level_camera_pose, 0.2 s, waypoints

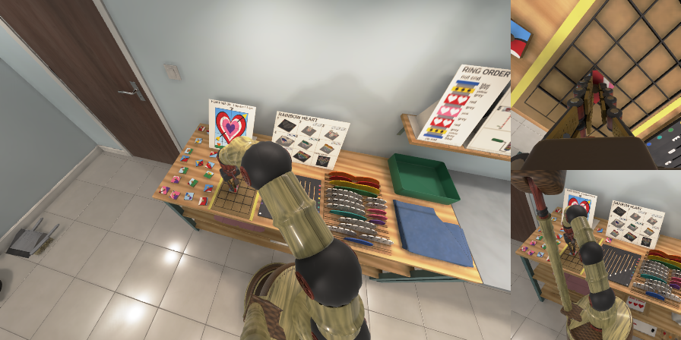R -124 870 471, 1 100 -1, 85 0 52, 9. Base. Camera 901, 0 83 56, 100 0 0
R469717368501600499585500552009 B500500500

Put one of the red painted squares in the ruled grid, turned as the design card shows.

R469719368500600499585500552000
